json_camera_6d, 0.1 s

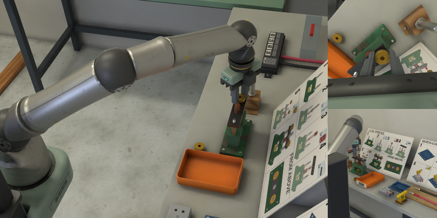R 221 -34 1434, 8 71 70, 78 -48 40, 27. Base. Camera 1132, -8 -71 -70
{"arm": {"position": [0.221, -0.034, 1.434], "rotation": [-0.617, -0.516, 0.594, 0.783, -0.480, 0.395], "gripper": 0.027}, "base": [0.000, 0.000, 0.000]}

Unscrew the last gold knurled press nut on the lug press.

{"arm": {"position": [0.221, -0.033, 1.433], "rotation": [-0.905, -0.245, 0.348, 0.419, -0.660, 0.624], "gripper": 0.000}, "base": [0.000, 0.000, 0.000]}
